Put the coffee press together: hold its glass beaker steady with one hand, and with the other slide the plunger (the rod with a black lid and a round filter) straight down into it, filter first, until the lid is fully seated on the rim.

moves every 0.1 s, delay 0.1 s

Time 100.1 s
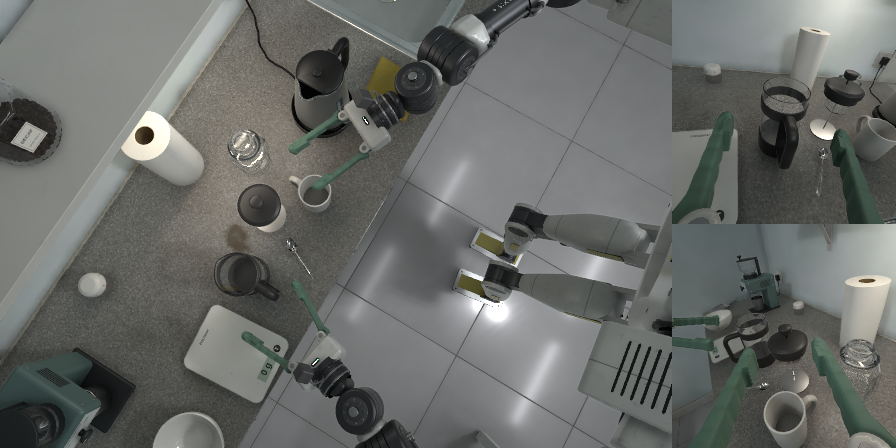C582 R484699307418526449447500585071e607673395 L466714239433534565569500572124e556644137

R501500499
R498501499 L499501502
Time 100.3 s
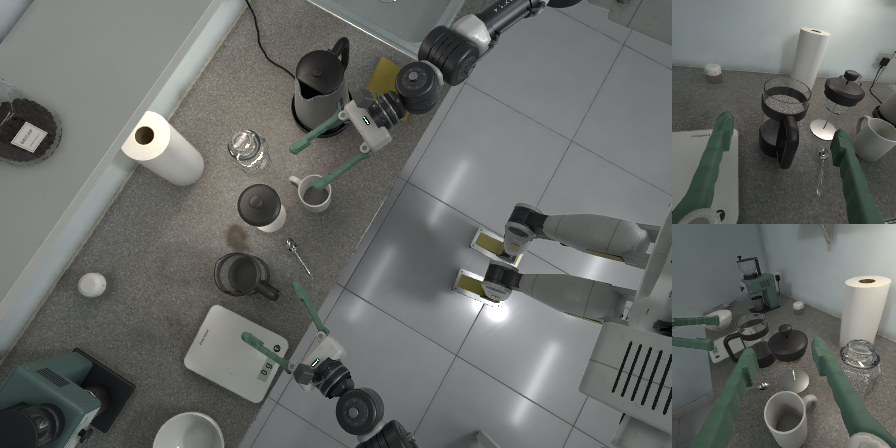C582 R484699307418526449447500585071e607673395 L466714239432534565569500572124e556644137

R488504493 L491504509e490501510
R478507486 L483508516e477499521
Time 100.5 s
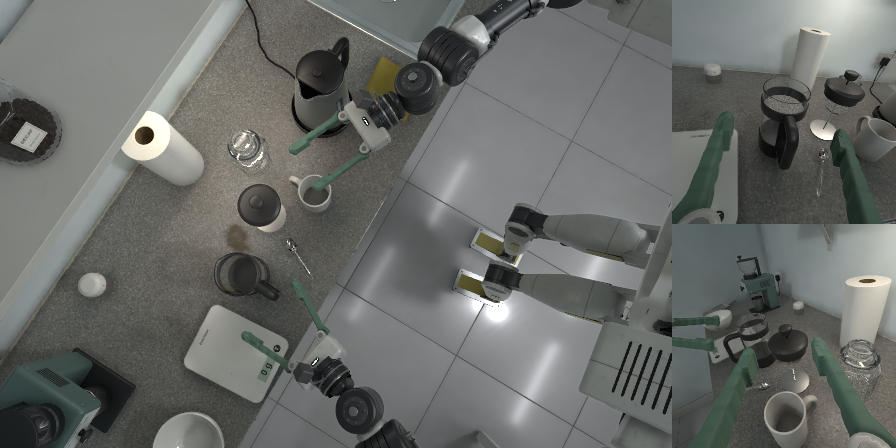C582 R483700306418526449447500585071e607674395 L466715240432534565569500572124e555644137

R472510482 L478511520
R469511482 L476510521
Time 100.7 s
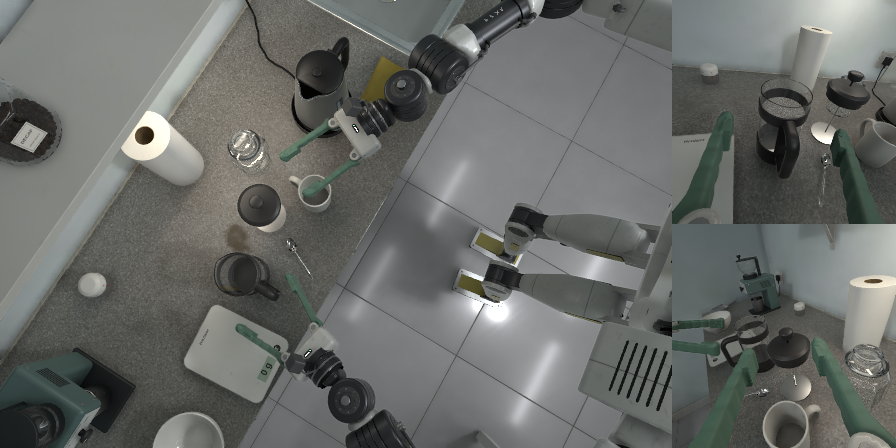C582 R476703302418526449447500585071e601675386 L460718245433535565569499572124e547644145

R469507482 L477510522
R471509481500501500474 L478511522500499501484
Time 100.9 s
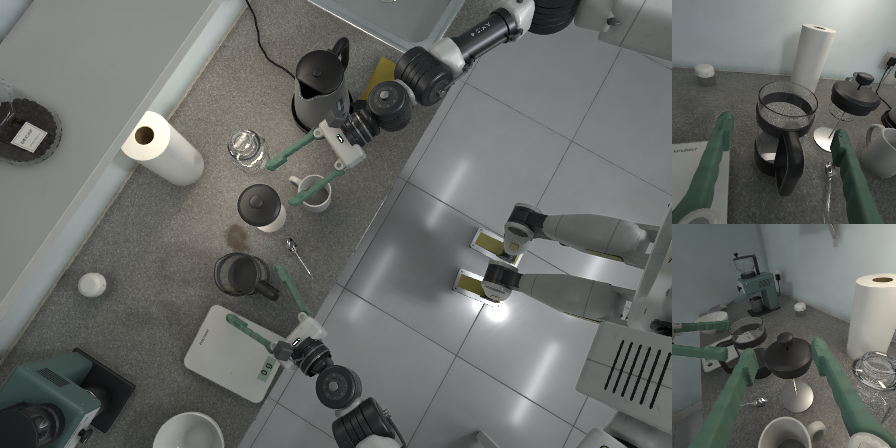C582 R470704299418526449447500585071e599675382 L456719249433534565569499572124e544643148

R473509483 L479510520
R477508485 L482509516
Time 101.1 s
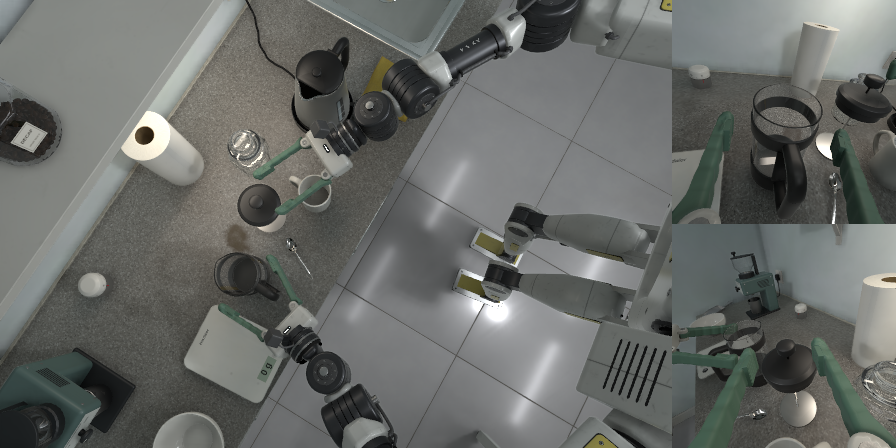C582 R463706294418526449447500585068e594674368 L450722255432534565569500572124e537645159

R482506489 L487507512
R488504492500500500460 L492505509499500500462
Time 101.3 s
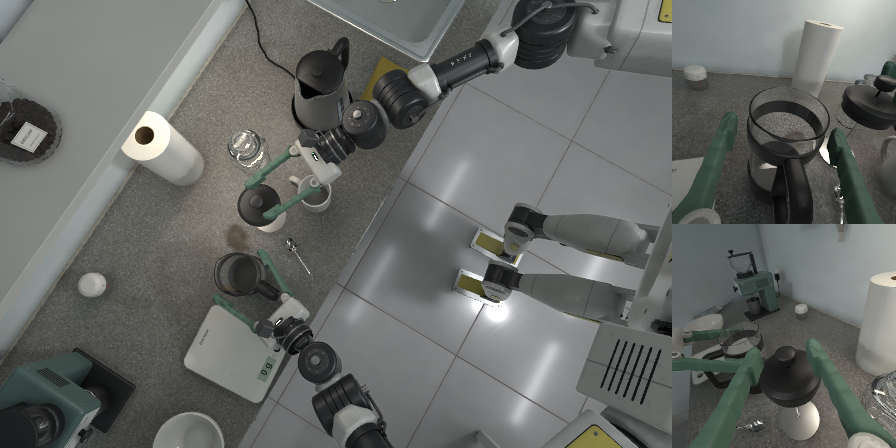C582 R458708291418526449447500585044e592674360 L447724258432534565569500572108e534646163

R494502496500500500460 L495502505
R497501498500501500464 L497501502
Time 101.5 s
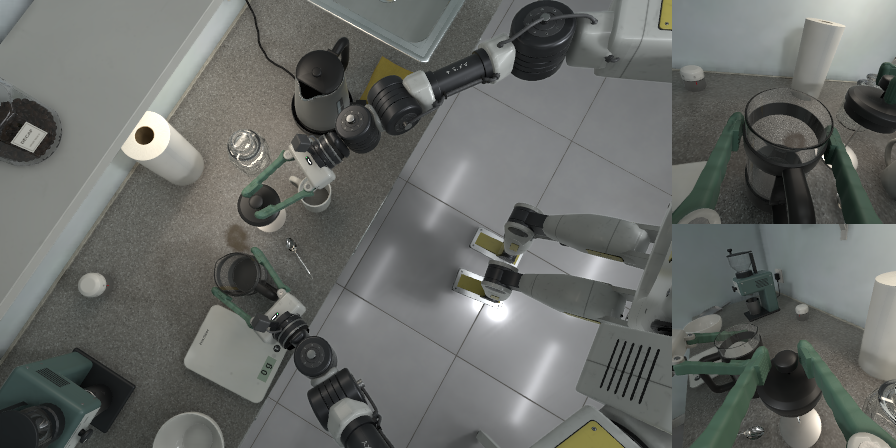C582 R457708290418526448447500585030e591674358 L446724259432534565569500572095e534646164

hold
hold
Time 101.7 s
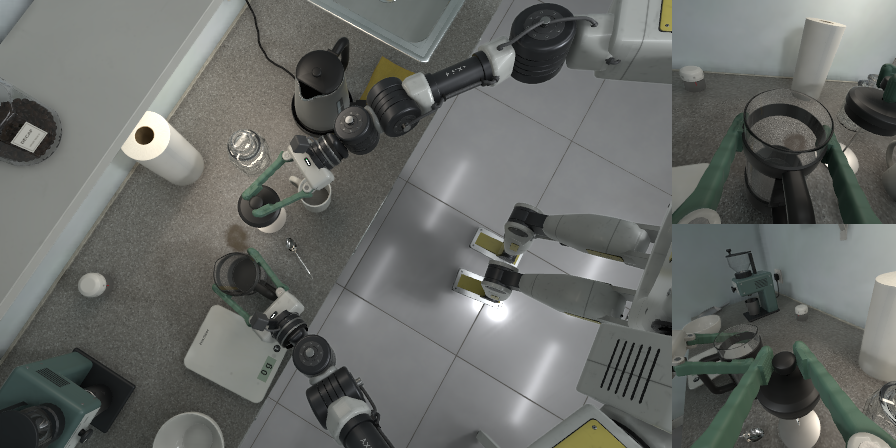C582 R457708290418526449447500585024e591674356 L445724259432534565569500572088e533646165

L500501500
R500498500
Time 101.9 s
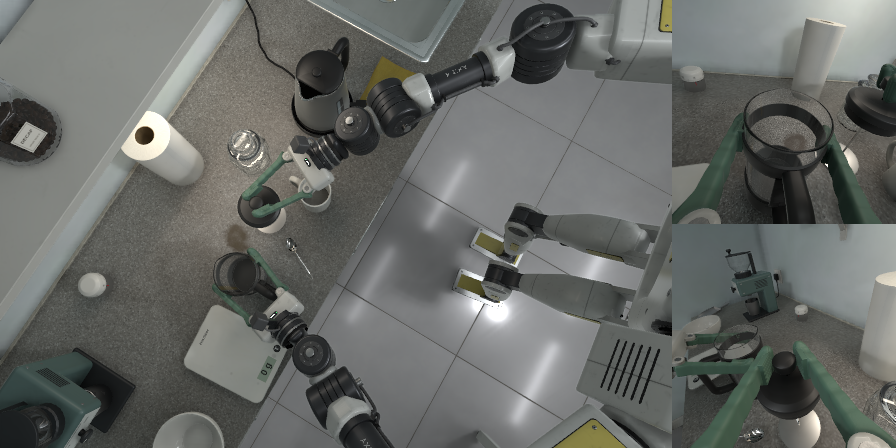C582 R457708290418526449448500585024e591674356 L445724259432534565569500572088e533646165

R500488500
R499473500
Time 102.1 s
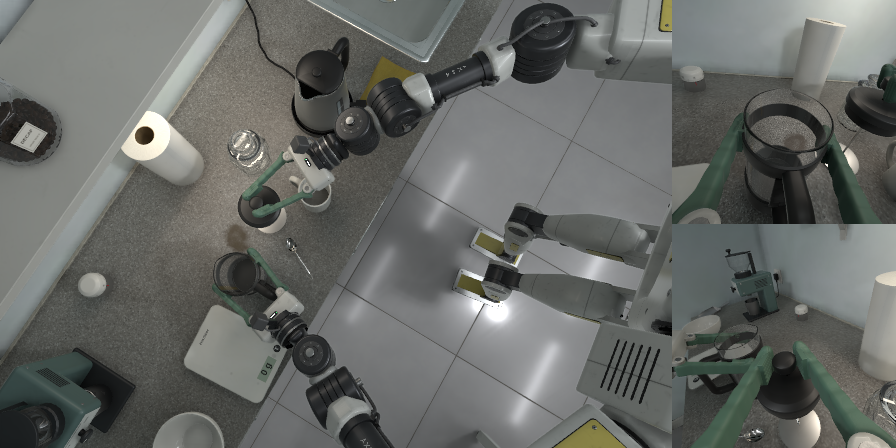C582 R457706290418526449448500585024e591673357 L445724259432534565569500572088e533646165

R499461500500501500500
R500453501500502500500 L500500500
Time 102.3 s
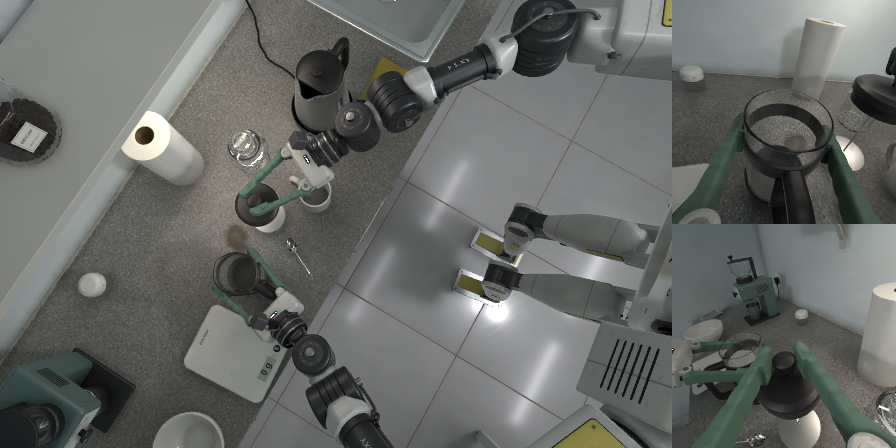C582 R456698290417526450448500586024e590668360 L445724259432534565569500572088e533646165

R500450500 L501496504
R500450500500501500500 L503491509
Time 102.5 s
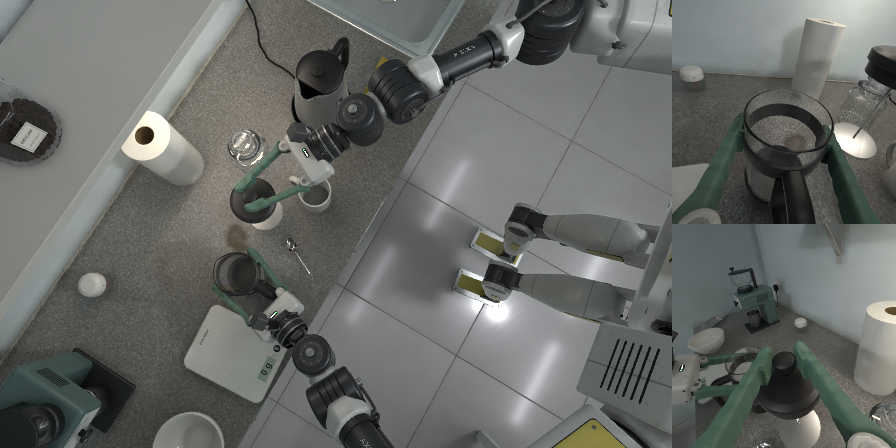C582 R456689290417526451449500586024e590666361 L445724259432534565569500572088e533646165

R500450500500502500500 L506488520
R501450501 L509489530
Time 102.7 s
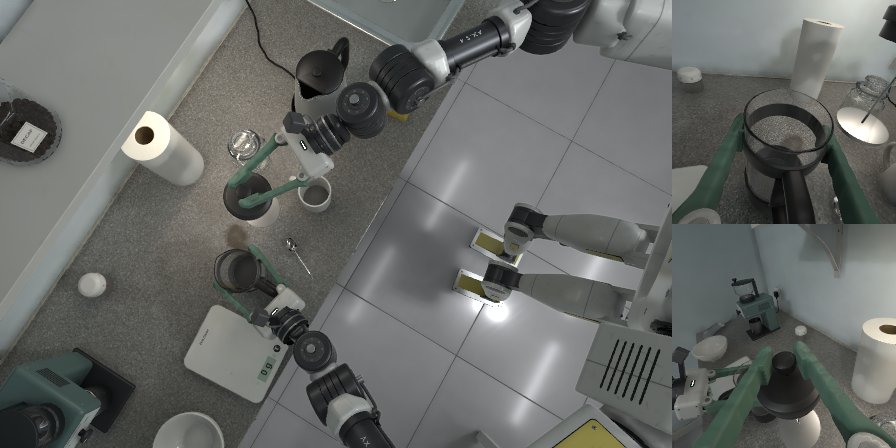C582 R456676290416526452451500587024e589656363 L447722263432534565569500572088e533644166

R501450501500502500500 L511492534
R500455500 L511495533
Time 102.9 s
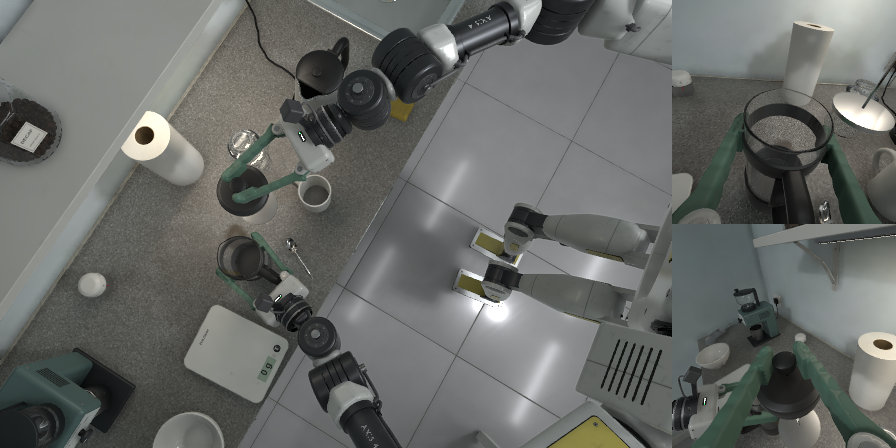C582 R456665290415526453452500588024e588650363 L449721271432534565569501572088e531643170

R500477498500501500500 L510497533
R500500499 L510500533
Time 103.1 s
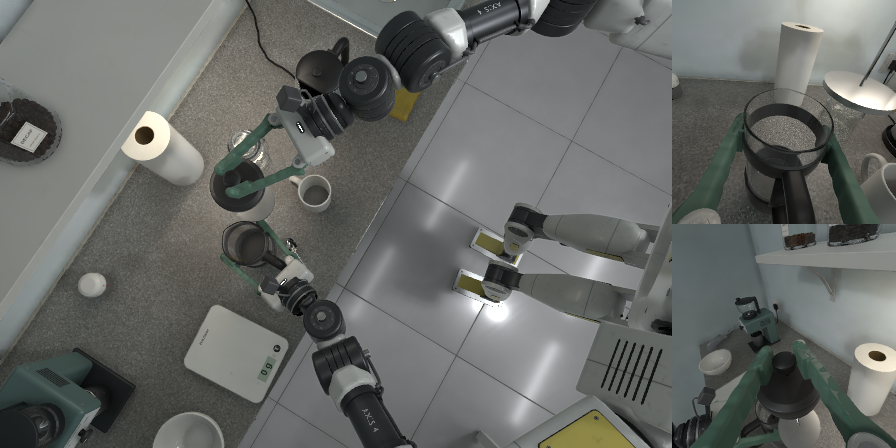C582 R456658290415527454452500588024e588646363 L451720278432534565569501572088e529643175

R500507500500501501500 L511502534
L511503533
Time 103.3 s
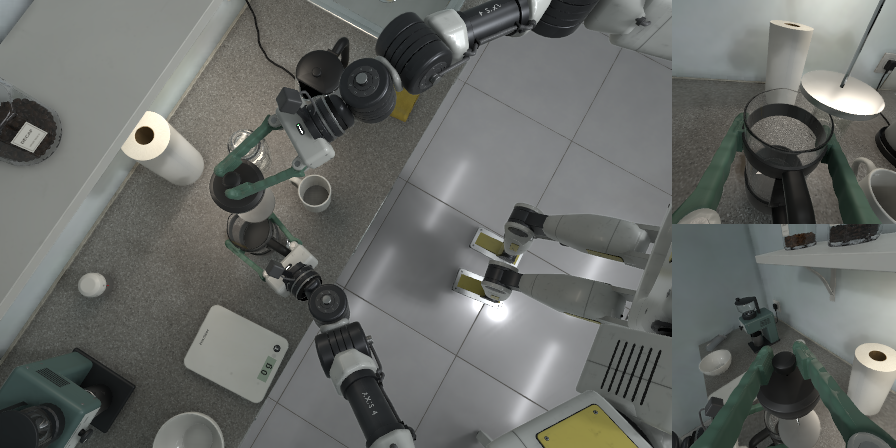C582 R456660289415526454453500588024e588646363 L453721284432534565569501572088e528643178

L509505526e495506518
R501500500 L507507518e496510514
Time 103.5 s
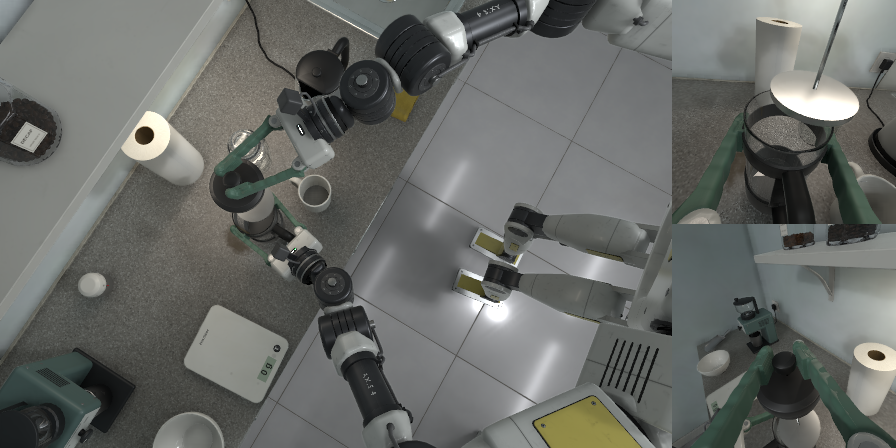C582 R456660290415526455453500588024e588647363 L456722292432534565569501572088e525645185

R501506499 L504506510
R501514500 L502507504
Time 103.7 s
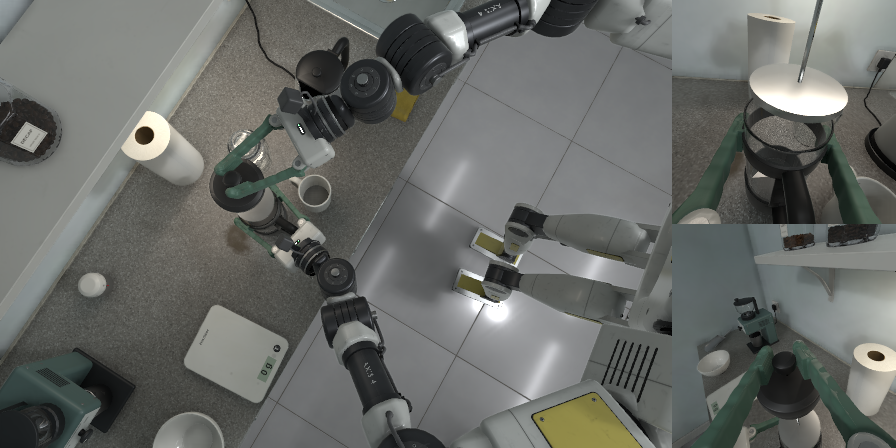C582 R456662290415526455453500588024e588648363 L457724295432534565569500572088e525647188

R500511501
R500507500
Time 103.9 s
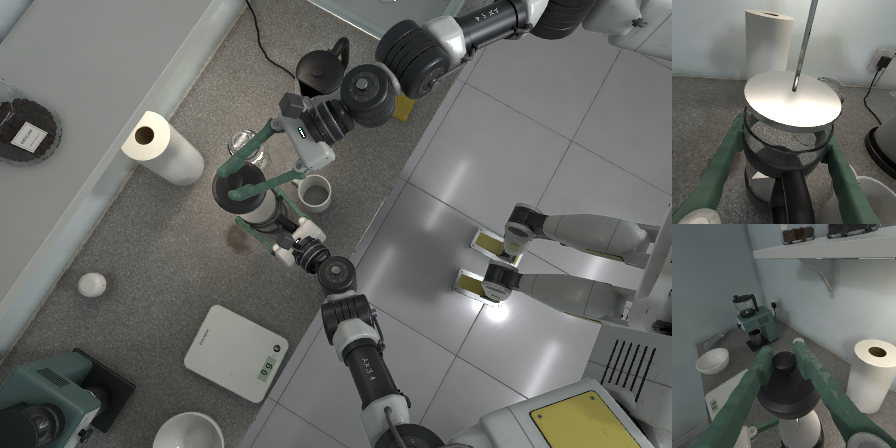C582 R456664290415526455453500588024e588649363 L456724295432534565569500572088e525647188

R500503499
R500501499 L501502499500500499500
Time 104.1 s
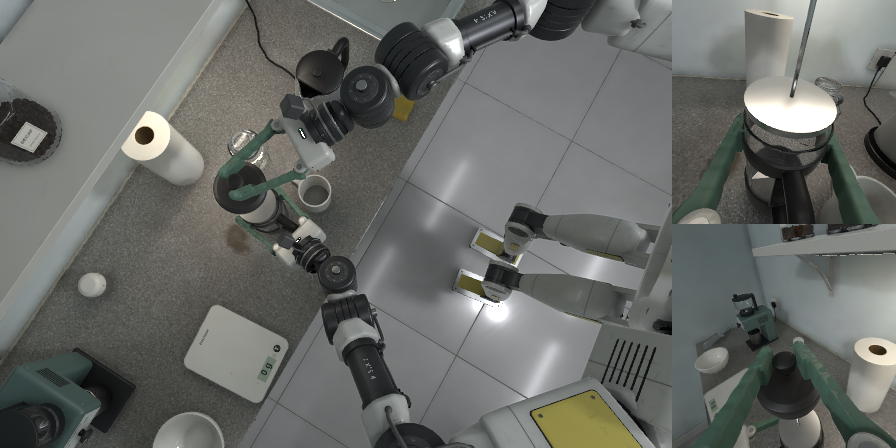C582 R456665290415526455453500588024e588650363 L457724295432534565569500572088e525647188

hold
hold
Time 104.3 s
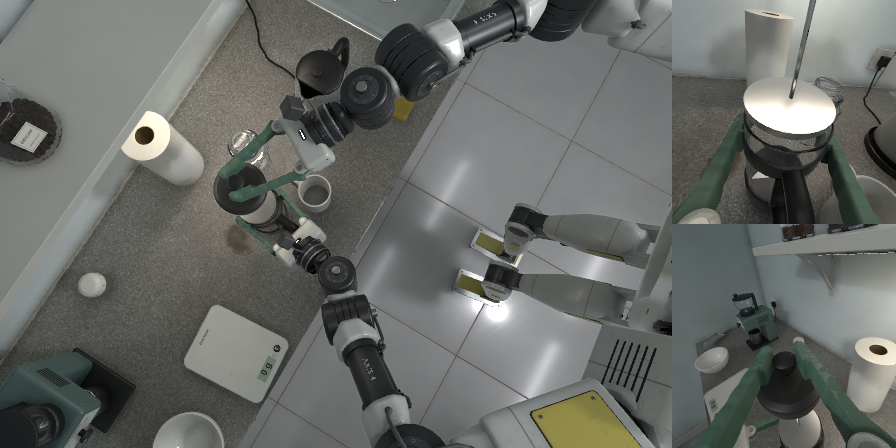C582 R456665290415526455453500588024e589650363 L457724295432534565569500572088e525647188

R501502502
R501504502
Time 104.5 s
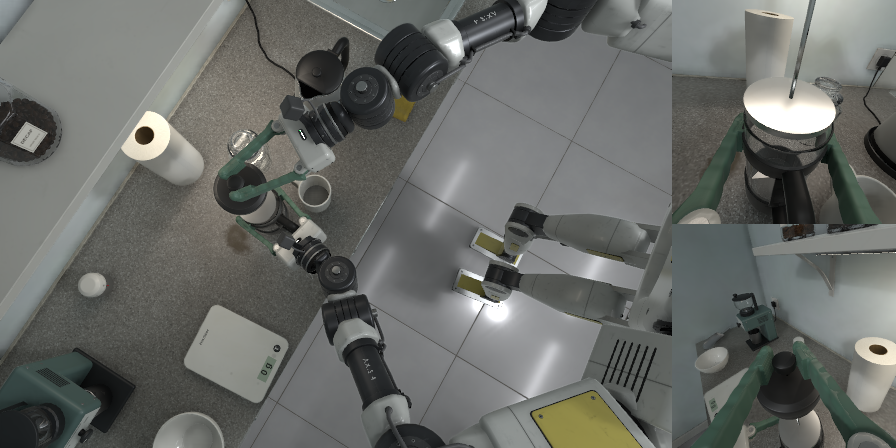C582 R457665290415526455453500588024e589650363 L457724295432534565569500572088e525647188

R501505501
R500505500
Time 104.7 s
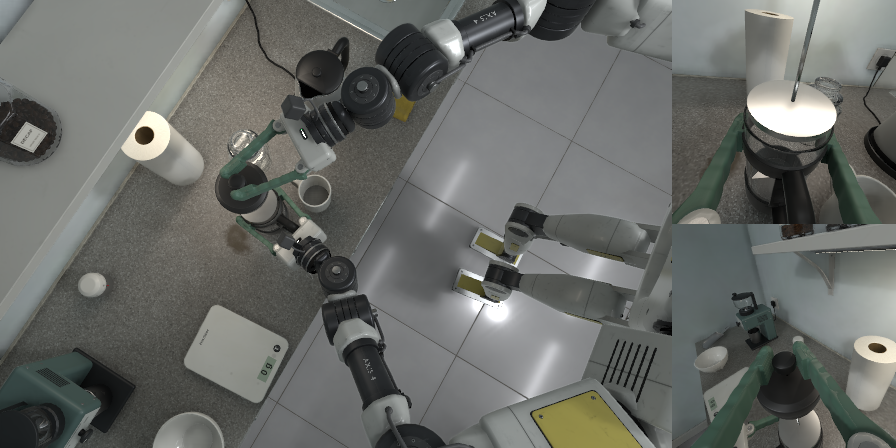C582 R457667290415526455453500588024e589651364 L457724295432534565569500572088e525647188

R500507500
R500509499
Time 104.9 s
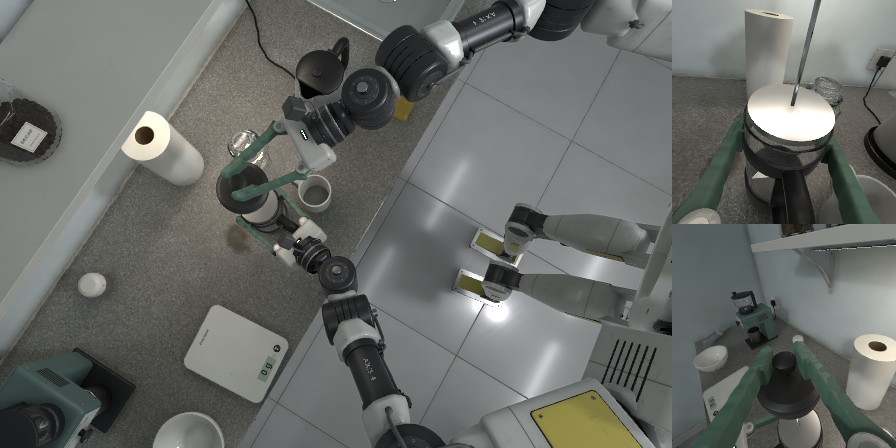C582 R457668290415526455453500588024e589651364 L457724295432534565569500572088e525647188

R500511500
R499511500
